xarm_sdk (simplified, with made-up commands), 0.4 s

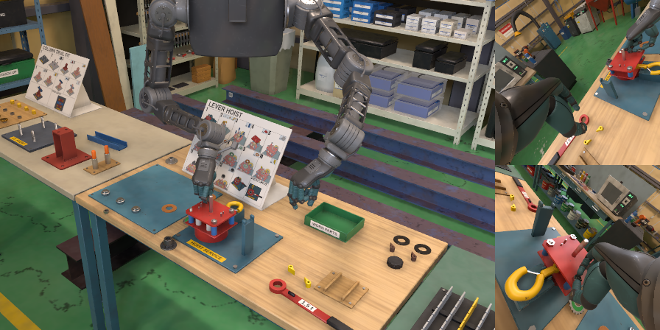R 438 -103 87, 1 1 -100, 96 -28 0, 4, tips 18 33 105, 18 61 108, 7 44 64, -10 42 56. L 668 166 215, -1 0 -100, -32 95 1, 17, tips 15 -25 125, 15 -70 125, 6 -43 74, -10 -40 66. Base. Camera 1833 -68 947, -88 6 -46, 6 100 2
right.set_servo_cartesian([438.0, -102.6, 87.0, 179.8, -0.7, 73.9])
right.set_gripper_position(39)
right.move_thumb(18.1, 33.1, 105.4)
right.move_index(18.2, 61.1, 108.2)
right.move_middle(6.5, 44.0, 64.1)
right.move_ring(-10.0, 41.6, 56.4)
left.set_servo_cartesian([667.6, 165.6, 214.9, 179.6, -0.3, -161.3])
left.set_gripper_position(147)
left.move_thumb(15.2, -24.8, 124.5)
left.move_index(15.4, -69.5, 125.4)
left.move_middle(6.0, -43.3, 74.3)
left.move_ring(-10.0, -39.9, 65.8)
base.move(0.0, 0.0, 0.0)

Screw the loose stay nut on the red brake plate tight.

right.set_servo_cartesian([438.5, -102.9, 85.4, 179.9, -0.7, 110.4])
right.set_gripper_position(103)
right.move_thumb(17.3, 28.0, 105.4)
right.move_index(18.2, 66.1, 108.2)
right.move_middle(6.5, 43.5, 65.4)
right.move_ring(-9.8, 40.6, 57.4)
left.set_servo_cartesian([667.3, 165.0, 214.6, 179.7, -0.3, -161.3])
left.move_thumb(15.1, -25.0, 124.5)
left.move_index(15.1, -68.9, 125.4)
left.move_middle(5.9, -43.5, 73.9)
left.move_ring(-10.0, -40.0, 65.7)
base.move(0.1, 0.1, 0.0)
